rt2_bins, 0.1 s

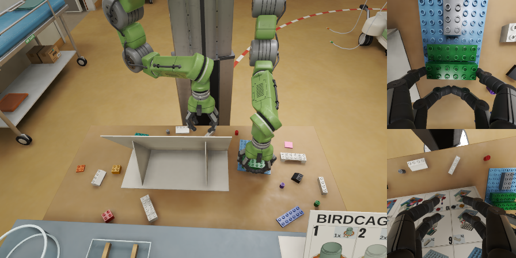R 230 -66 160, 0 0 -100, 34 94 0, 43, tips 19 -30 146, 18 29 146, -18 29 146, -18 -30 146. L 380 105 43, -1 0 -100, 36 93 0, 89, tips 18 52 146, 18 -53 146, -18 -6 139, -18 6 139. Base. Camera 842 -151 802, -68 5 -73, 15 99 -7

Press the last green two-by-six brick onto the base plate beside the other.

0 128 128 128 128 128 128 169 128 128 128 128 128 128 128 128 128 128 128 128 128 128 126 128 128 128 106 128 128 128 128 128 128 128 128 128 128 128 128 128 128 128
